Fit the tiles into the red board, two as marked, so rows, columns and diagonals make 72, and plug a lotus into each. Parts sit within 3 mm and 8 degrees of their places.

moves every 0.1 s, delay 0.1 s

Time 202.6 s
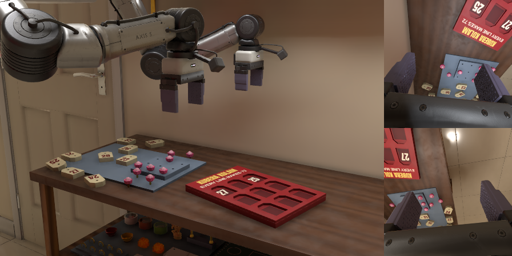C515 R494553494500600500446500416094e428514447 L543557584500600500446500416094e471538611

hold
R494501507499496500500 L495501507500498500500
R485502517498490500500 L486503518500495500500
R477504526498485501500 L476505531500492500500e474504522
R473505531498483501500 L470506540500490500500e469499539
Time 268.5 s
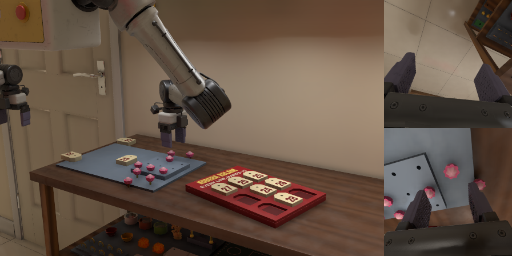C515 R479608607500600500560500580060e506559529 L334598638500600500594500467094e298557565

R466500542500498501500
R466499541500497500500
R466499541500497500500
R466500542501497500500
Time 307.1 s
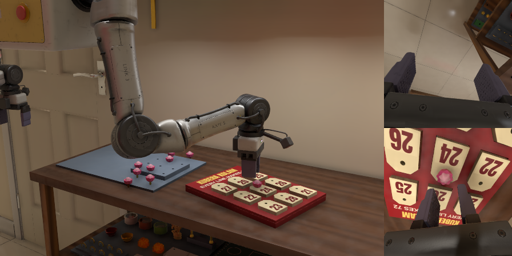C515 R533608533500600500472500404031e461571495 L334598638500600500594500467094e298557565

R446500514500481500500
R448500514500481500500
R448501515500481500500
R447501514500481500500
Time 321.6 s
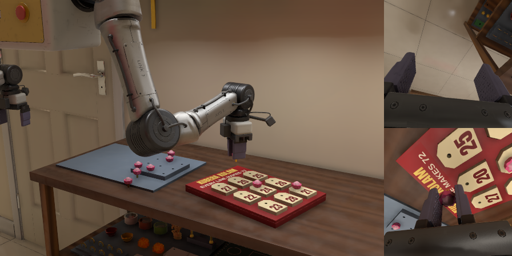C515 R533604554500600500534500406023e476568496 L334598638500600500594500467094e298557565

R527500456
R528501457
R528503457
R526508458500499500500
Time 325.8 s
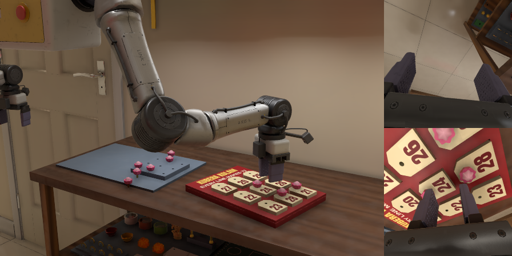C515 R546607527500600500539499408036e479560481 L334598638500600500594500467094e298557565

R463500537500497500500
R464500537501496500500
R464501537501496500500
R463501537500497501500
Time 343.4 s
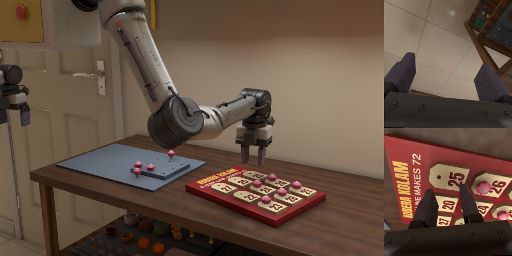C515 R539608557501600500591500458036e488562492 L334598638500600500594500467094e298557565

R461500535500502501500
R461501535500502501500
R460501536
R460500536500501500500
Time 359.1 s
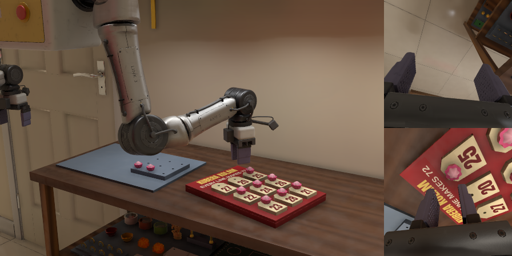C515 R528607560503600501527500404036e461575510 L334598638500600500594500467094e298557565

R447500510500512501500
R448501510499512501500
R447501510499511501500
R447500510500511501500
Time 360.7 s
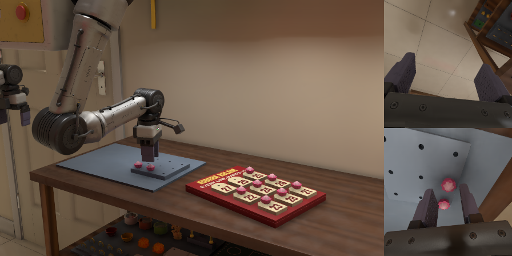C515 R466610571500600500481500402036e419568504 L334598638500600500594500467094e298557565

R500517499
R500518500
R500515500500499500477
R500509500
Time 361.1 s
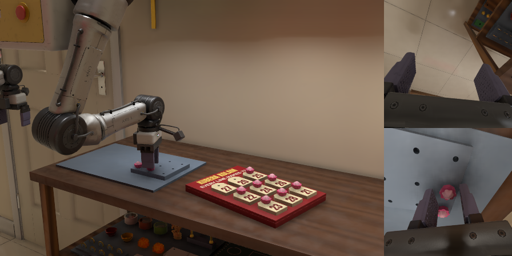C515 R466617570500600500481500402036e419568503 L334598638500600500594500467094e298557565

R500504500
R500502500
hold
hold
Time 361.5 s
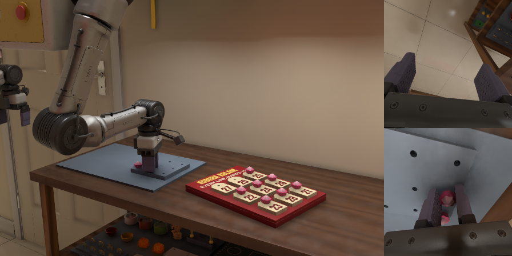C515 R466618570500600500482500402024e419568503 L334598638500600500594500467094e298557565

hold
hold
R501487500
R503474499500501500500
R514468494500503500500
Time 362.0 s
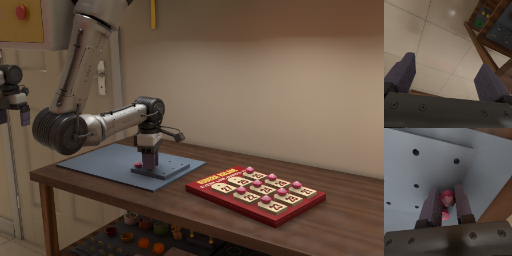C515 R466614570500600500482500402023e419568503 L334598638500600500594500467094e298557565

R527469489500504500500
R539480484500504500500e524508500
R546492482500505500500e530508498
R548498480500505500500e531508499
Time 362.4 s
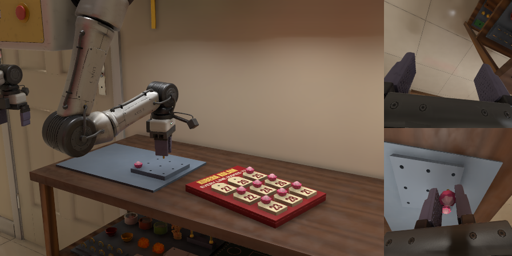C515 R482604564499600500475500403023e428571504 L334598638500600500594500467094e298557565

R548500481500505499500e531507499
R548501481499505499500
R548500480499504500500
R548500480500504500500
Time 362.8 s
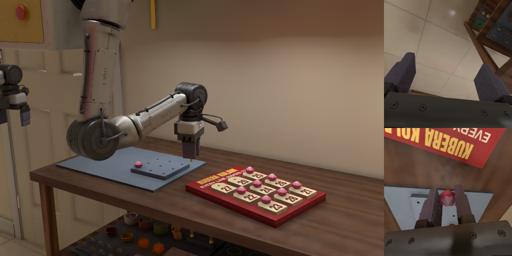C515 R500604557500600500469500405023e438573504 L334598638500600500594500467094e298557565

R547502481500505500500
R545509482500505500500
R542514483500504499500
R533516486500503499500
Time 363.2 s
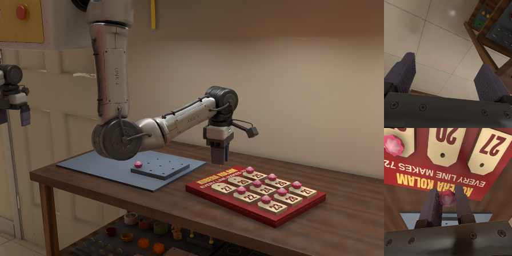C515 R521607549499600500462500407023e453574505 L334598638500600500594500467094e298557565

R522516490500502500500
R510510496
hold
hold
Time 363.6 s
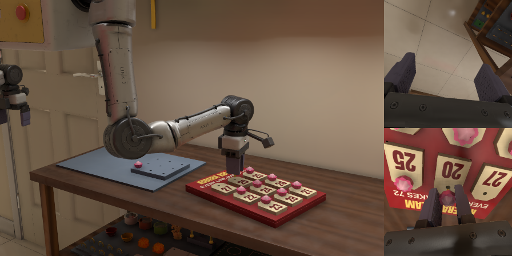C515 R529612546499600500460500408023e459574505 L334598638500600500594500467094e298557565

hold
hold
R500503500
R500506500
R500506500
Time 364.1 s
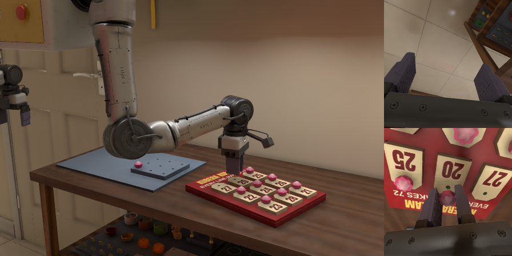C515 R529613546499600500460500408023e459574505 L334598638500600500594500467094e298557565

R499506499
R499507499
R498510499
R496513499
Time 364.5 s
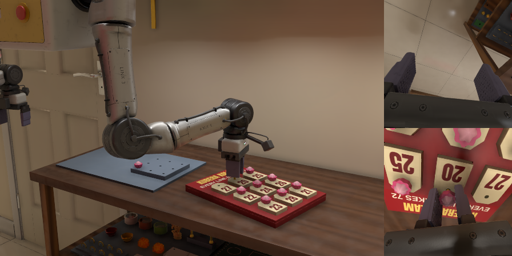C515 R529614546500600500460500408023e459574505 L334598638500600500594500467094e298557565

R496514500
R496512500
hold
R498503500
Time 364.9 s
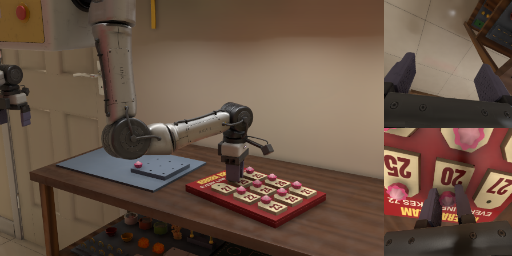C515 R529617546500600500460500408024e458574505 L334598638500600500594500467094e298557565

R499500500500500500510
R500499500500500500508
R500498500
hold
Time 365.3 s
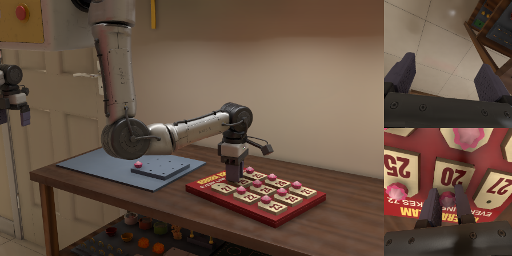C515 R529617546500600500460500408023e458574505 L334598638500600500594500467094e298557565

hold
hold
hold
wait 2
R498486501500499500500
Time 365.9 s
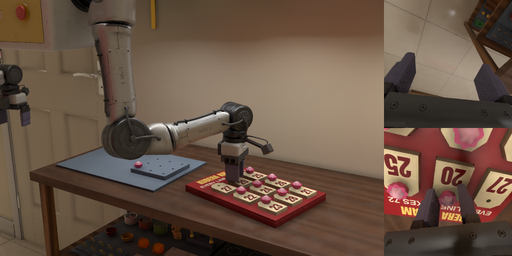C515 R529616546500600500460500408031e458574505 L334598638500600500594500467094e298557565

R493474503500497500505
R476478511500490500500
R458489519500483500500e481498488
R449497523500480500500e477497487
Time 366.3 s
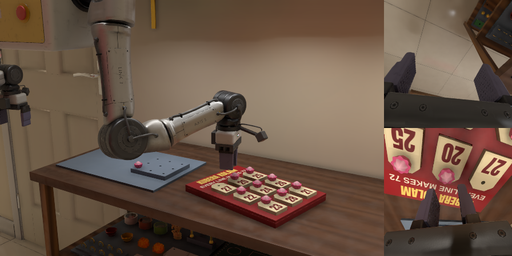C515 R522608549500600500470500405031e456574504 L334598638500600500594500467094e298557565

R448499523500480501500
R449500523500479501500
R449501523500479500500
R449501523500479500500
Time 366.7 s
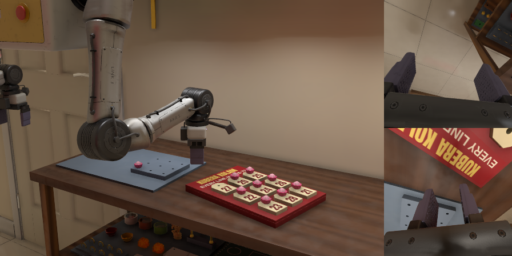C515 R499608558500600500501500400036e446572499 L334598638500600500594500467094e298557565

R449500523500480500500
R450500523500480500500
R450500522500479501500
R450501523501479501500
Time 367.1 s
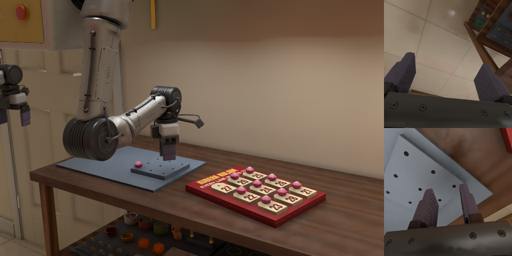C515 R477608568501600499532499405036e439571497 L334598638500600500594500467094e298557565

R452502522501481500500
R461505517500486500500
R472507512500491501500
R485505507
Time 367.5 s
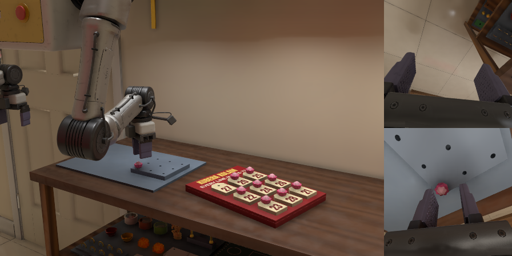C515 R458609576501600500554500416036e435571498 L334598638500600500594500467094e298557565

R496501503500499500500
hold
hold
hold
hold
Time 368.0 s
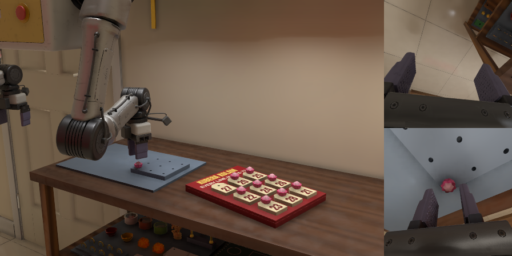C515 R455610577500600500556500417036e434571499 L334598638500600500594500467094e298557565

R500510499e504499497
R500518499
R500519499
R499515500500500500477
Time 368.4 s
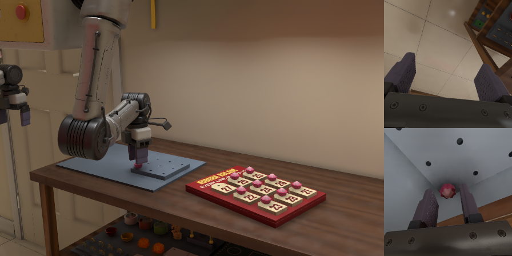C515 R455616577500600500556500417036e435571498 L334598638500600500594500467094e298557565

R500509500
R500504500
R500502500
hold
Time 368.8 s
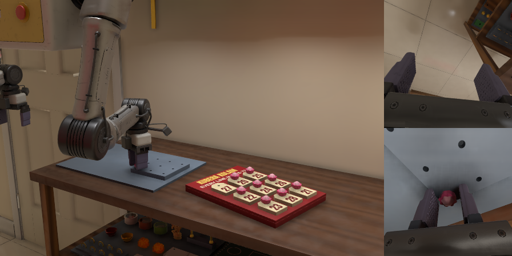C515 R455618577500600500556500417030e435571498 L334598638500600500594500467094e298557565

hold
hold
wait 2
R501485499
R504471497500501500500
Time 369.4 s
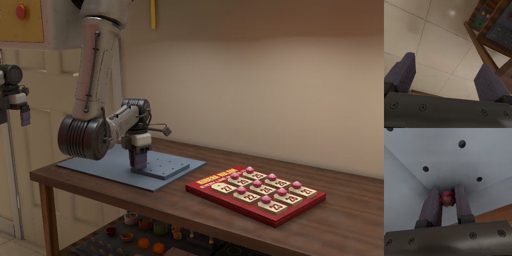C515 R455618577500600500556500417023e435571498 L334598638500600500594500467094e298557565

R516467489500503500500
R529471479500504500500
R539482471500504500500
R543494468500504500500
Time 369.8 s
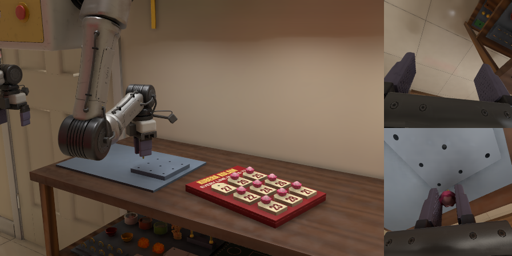C515 R464605571500600500553500415023e439570493 L334598638500600500594500467094e298557565

R545500467500505500500
R545500467500505500500
R545500467500505500500
R545500467499504499500
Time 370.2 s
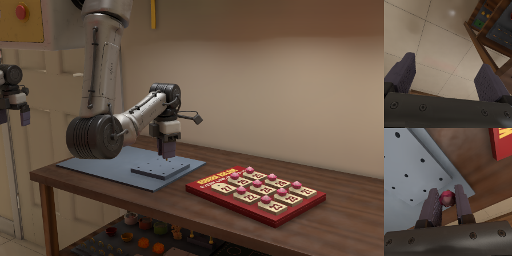C515 R482604559500600501547501412023e445567486 L334598638500600500594500467094e298557565

R545501467499504499500
R545502468500505500500
R544508468500505500500
R541513470500504499500
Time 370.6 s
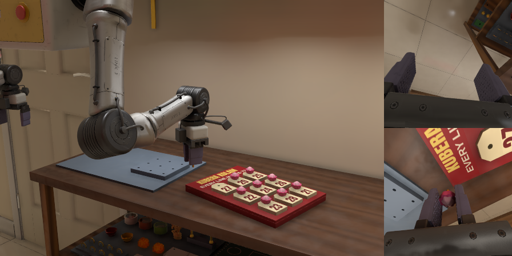C515 R502604545500600500541500409023e454564479 L334598638500600500594500467094e298557565

R531517477500503499500
R521517484500502500500
R510511492
R503503498
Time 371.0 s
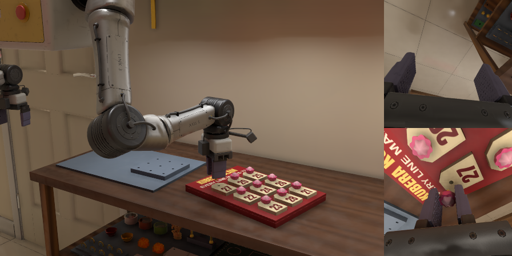C515 R517612534500600500536500407023e459562476 L334598638500600500594500467094e298557565

hold
hold
hold
R500503500
R500506500
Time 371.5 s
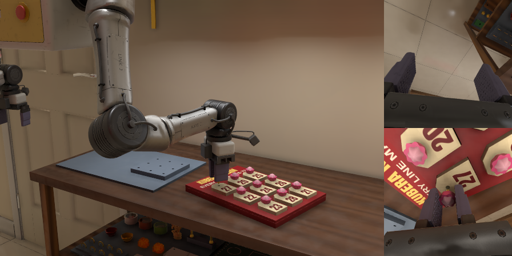C515 R517612534500600500536500407023e459562476 L334598638500600500594500467094e298557565

R500506501
R499506500
R499507500
R498510499
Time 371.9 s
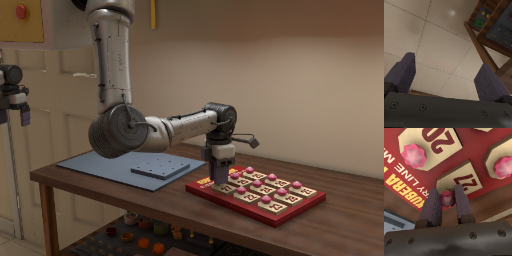C515 R517614534500600500536500407023e459562476 L334598638500600500594500467094e298557565

R497512500
R497511500
R497508500
hold
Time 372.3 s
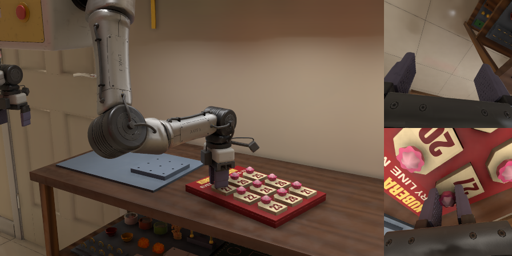C515 R517617534500600500536500407023e458562477 L334598638500600500594500467094e298557565

R498504500
R499501500500500500510
R500499500500500500508
hold
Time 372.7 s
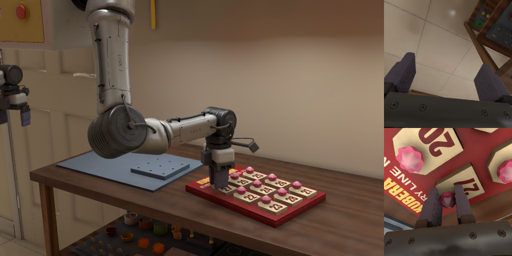C515 R517617534501600501536500407023e459562477 L334598638500600500594500467094e298557565

hold
hold
hold
hold
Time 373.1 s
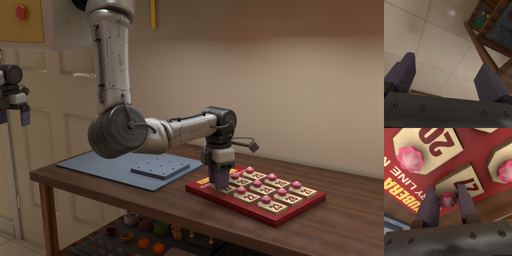C515 R517617534500600500536500407031e459562477 L334598638500600500594500467094e298557565

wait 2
R500489500500500500540
R499476500500500500540
R497466502500500500540
R494461504500500501540
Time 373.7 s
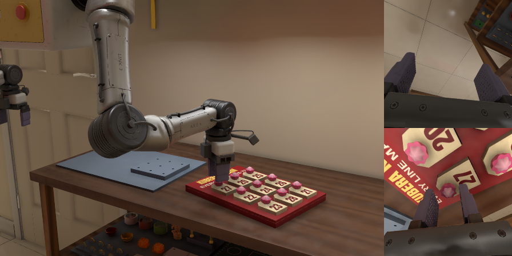C515 R517610534501600500536500407040e459561476 L334598638500600500594500467094e298557565

R488461509500500501540
R481463514500500500540e503500500
R476467518e513495494
R474471518e525488490
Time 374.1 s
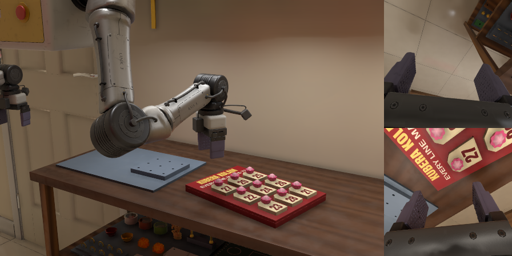C515 R509591540501600501537500407080e462560473 L334598638500600500594500467094e298557565

R477475516e530486489
R480481514e528488493
R488490508500500501500e517493497
R496497503e506498500
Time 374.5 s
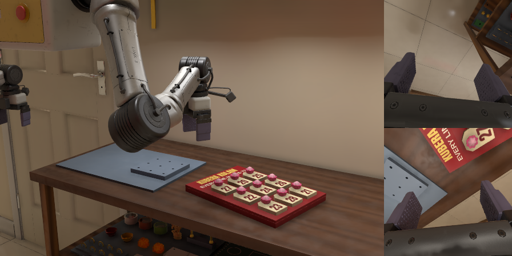C515 R501583545501600500537500407093e472556470 L334598638500600500594500467094e298557565

Re501500501
hold
R500500500
hold
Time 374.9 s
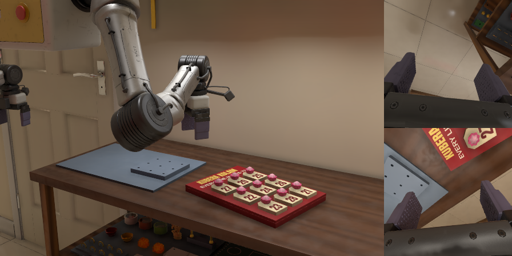C515 R500583545500600500536500407093e473555470 L334598638500600500594500467094e298557565

hold
hold
hold
hold
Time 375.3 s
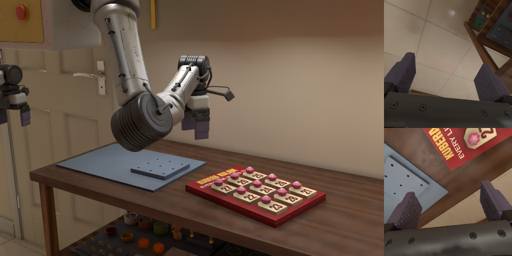C515 R500583545500600500536500407093e473555470 L334598638500600500594500467094e298557565

done
